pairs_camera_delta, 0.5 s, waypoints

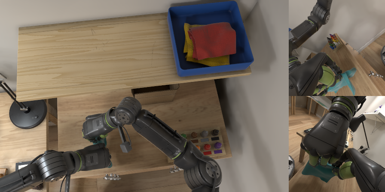R -169 150 889, -12 43 90, -98 10 -17, 1, tips 16 36 125, 24 51 126, 6 54 125, -10 43 56, -22 42 51. L -147 217 863, -5 15 99, -99 13 -7, 0, tips 14 -29 124, 22 -43 123, 6 -46 126, -10 -41 60, -22 -41 54. Base. Camera 1044, 1 -32 -95

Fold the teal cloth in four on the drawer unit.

R: position x=-49 y=+6 z=+0 rotation rx=-0.6 ry=-6.6 rz=+2.6 grip=-1 thumb thumb_x=+0 thumb_y=+12 thumb_z=-3 index index_x=-2 index_y=-7 index_z=-2 middle middle_x=+0 middle_y=-5 middle_z=-2 ring ring_x=-1 ring_y=+0 ring_z=+0 little little_x=+1 little_y=-1 little_z=+1 | L: position x=-50 y=+6 z=+0 rotation rx=+0.1 ry=-5.1 rz=+1.7 grip=-1 thumb thumb_x=+1 thumb_y=-4 thumb_z=-1 index index_x=+1 index_y=-2 index_z=+0 middle middle_x=+0 middle_y=+2 middle_z=-1 ring ring_x=+0 ring_y=+0 ring_z=+0 little little_x=+1 little_y=+0 little_z=+0 | base forward=+0 left=+0 turn_left=+0.0
